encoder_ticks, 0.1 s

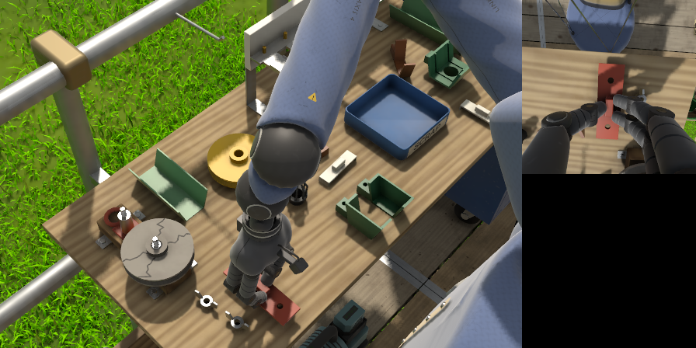R joints 122 6 -100 133 -63 18 125, 417 120 54, 1 0 -100, -7 100 0, 8, tips 0 -16 176, 15 15 178, -15 15 178. Torso joints 443. Camera 2 492 1066, 46 -41 -79, -67 -75 0
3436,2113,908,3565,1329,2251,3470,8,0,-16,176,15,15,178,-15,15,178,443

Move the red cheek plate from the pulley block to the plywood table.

3416,2104,889,3568,1334,2220,3471,0,0,2,168,15,1,172,-15,2,172,442
